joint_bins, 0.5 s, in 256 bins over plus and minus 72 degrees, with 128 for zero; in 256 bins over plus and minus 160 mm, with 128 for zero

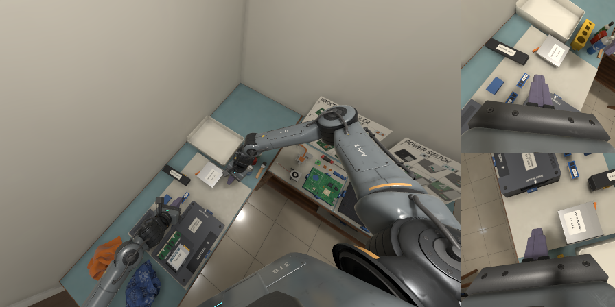R joints 66 35 -113 90 -38 6 -152, 369 -94 190, -19 46 -87, 92 40 1, 0. L joints -2 53 -43 116 -18 -32 -131, 379 170 234, 49 -41 -77, -60 -80 4, 0. Torso joints 705. Base. Head -25 68. Camera 212 -24 1013, 34 -16 -93, -42 -91 0

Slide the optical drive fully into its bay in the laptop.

133 110 127 103 120 143 120 1 165 97 119 93 93 123 125 0 128 128 128 128 128 128
